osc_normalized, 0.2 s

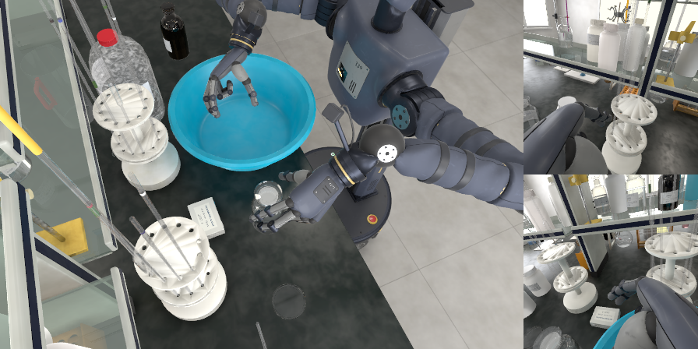R 486 49 300, 1 74 -67, 100 -3 -2, 82, tips 15 -2 124, 23 95 125, 6 95 125, -10 40 66, -21 39 59. L 516 340 366, 49 -49 -72, -76 -65 -8, 96, tips 15 10 124, 23 -103 125, 6 -104 125, -10 -40 66, -21 -39 60. Camera 655 622 997, -19 -46 -87, -92 38 0

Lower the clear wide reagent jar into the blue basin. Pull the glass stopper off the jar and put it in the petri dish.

[-0.018, 0.158, -0.103, -0.022, -0.003, -0.031, -0.70, 0.000, 0.000, 0.000, 0.000, 0.000, 0.000, 0.000, 0.000, 0.000, 0.000, 0.000, 0.000, 0.000, 0.000, 0.000, 0.030, -0.066, -0.133, 0.013, 0.026, -0.211, -1.00, 0.000, 0.000, 0.000, 0.000, 0.000, 0.000, 0.000, 0.000, 0.000, 0.000, 0.000, 0.000, 0.000, 0.000, 0.000]
